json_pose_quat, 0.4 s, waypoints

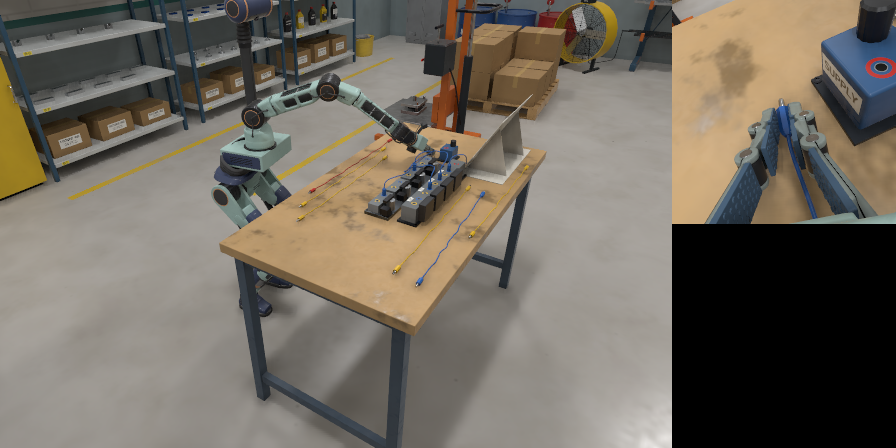R 731 360 22, 32 75 -58, 92 -39 0, 13. Base. Camera 1184 -1739 944, -35 77 -53, 92 40 -2
{"arm": {"position": [0.731, 0.360, 0.022], "rotation": [0.253, -0.740, -0.490, -0.385], "gripper": 0.013}, "base": [0.000, 0.000, 0.000]}

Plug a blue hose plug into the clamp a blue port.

{"arm": {"position": [0.685, 0.350, 0.136], "rotation": [0.190, -0.671, -0.665, -0.268], "gripper": 0.000}}
